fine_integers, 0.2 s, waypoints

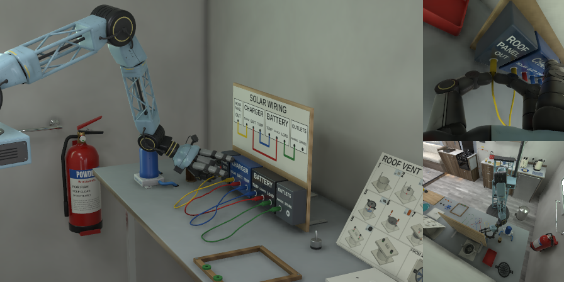R 908 -6 58, 66 -53 -53, -18 -80 57, 1, tips 0 -15 156, 30 110 169, 0 10 159, -30 105 171. Camera -490 -1793 780, 59 77 -25, 79 -61 0
90806,-645,5807,23022,802,9700,145,0,-1466,15617,3034,10981,16881,0,1009,15929,-3034,10537,17101

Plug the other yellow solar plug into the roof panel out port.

90913,-844,5784,23015,765,9681,2008,0,-2471,15756,3034,12118,16005,0,2212,15964,-3034,12203,15962
